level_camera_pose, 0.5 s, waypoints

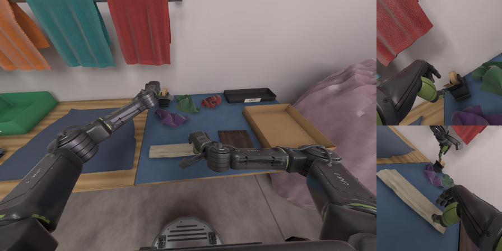R 23 492 335, -11 95 29, -31 -31 90, 31, tips 15 23 125, 21 70 125, 4 70 126, -13 71 122, -27 73 109. L -175 412 661, -3 80 61, 4 61 -79, 21, tips 15 -22 124, 15 -72 125, 6 -44 74, -10 -41 66, -21 -39 60. Base. Head -3 46. Camera 1344, 0 72 69, 100 0 0
R506623334489595529469469590031t500500500i500500500m500500500r500500500l500500500 L456603415497580561504561421021t500500500i500500500m500500500r500500500l500500500 B500500500 E500500

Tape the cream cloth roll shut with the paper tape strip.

L456612424502578562496562422021i499500500l500500499
